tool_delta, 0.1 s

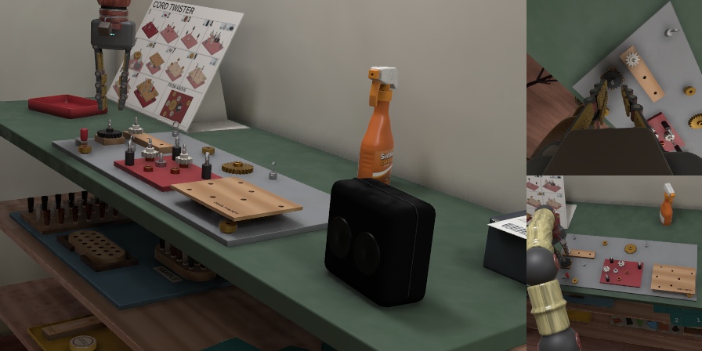R -321 324 1759, 0 100 -2, 100 0 0, 29. Base. Camera 435, 2 26 97, 100 -7 0

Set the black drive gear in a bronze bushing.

R504497513500501500500 B500500500
